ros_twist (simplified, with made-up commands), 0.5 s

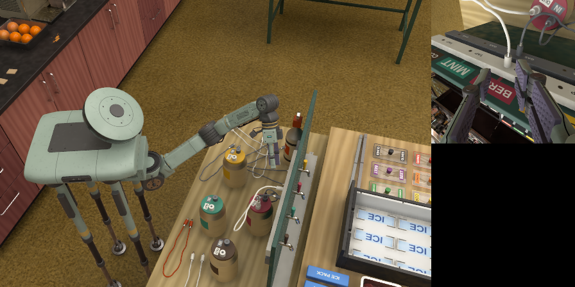R 777 -156 478, 8 -56 -83, 26 81 -52, 34. Base. Camera 550 -1235 1822, 0 67 -75, 100 -4 -4

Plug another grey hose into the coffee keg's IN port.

twist: {linear: {x: -0.052, y: 0.121, z: 0.191}, angular: {x: -0.48, y: -0.25, z: 0.68}}
gripper: {position: 0.050}
cmd_vel: {linear: {x: 0.000, y: 0.000}, angular: {z: 0.000}}
